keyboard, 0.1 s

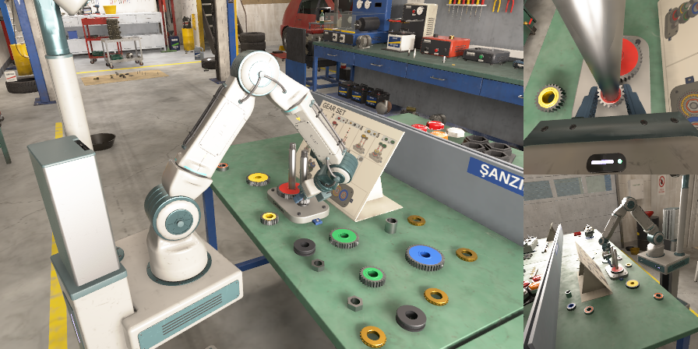R 120 594 1080, -40 71 58, 82 0 57, 41. Base. Camera 644, -1 43 90, 100 2 0

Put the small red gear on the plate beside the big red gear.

> x11
